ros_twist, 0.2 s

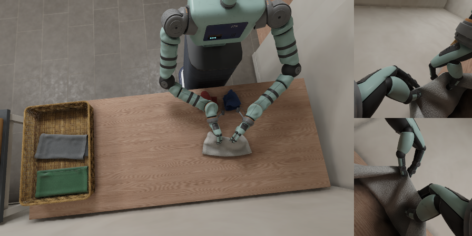R 585 -35 58, 71 8 -70, 70 8 71, 5, tips 13 32 103, 18 49 105, 3 50 104. L 585 33 110, 55 -46 -69, -53 44 -72, 2, tips 13 -31 104, 19 -46 106, 3 -46 105. Base. Camera 651 -268 1186, -20 1 -98, 9 100 -1

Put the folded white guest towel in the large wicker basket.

right_twist: {linear: {x: 0.000, y: 0.000, z: 0.000}, angular: {x: 0.00, y: 0.00, z: 0.00}}
right_gripper: {position: 0.000}
right_thumb: {thumb_x: 0.001, thumb_y: 0.005, thumb_z: 0.000}
right_index: {index_x: 0.000, index_y: 0.000, index_z: 0.000}
right_middle: {middle_x: -0.001, middle_y: -0.009, middle_z: -0.001}
left_twist: {linear: {x: 0.001, y: -0.002, z: 0.000}, angular: {x: 0.00, y: 0.00, z: 0.00}}
left_gripper: {position: 0.000}
left_thumb: {thumb_x: -0.002, thumb_y: 0.014, thumb_z: 0.008}
left_index: {index_x: 0.000, index_y: -0.011, index_z: 0.004}
left_middle: {middle_x: 0.002, middle_y: -0.010, middle_z: 0.002}
cmd_vel: {linear: {x: 0.000, y: 0.000}, angular: {z: 0.00}}
